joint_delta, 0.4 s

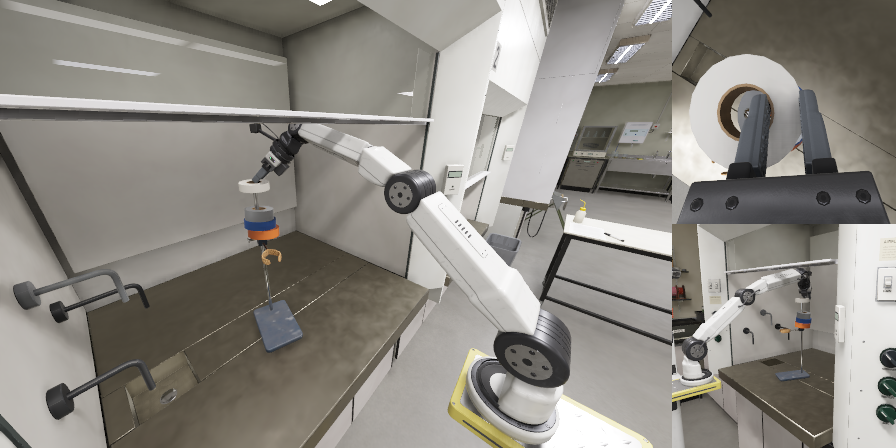R joints 3 44 32 30 67 139, 789 49 1344, 59 42 -69, 58 -81 0, 21. Camera 171 410 1483, 61 -69 -39, -75 -66 0

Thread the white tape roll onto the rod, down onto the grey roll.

R499485571502457474480
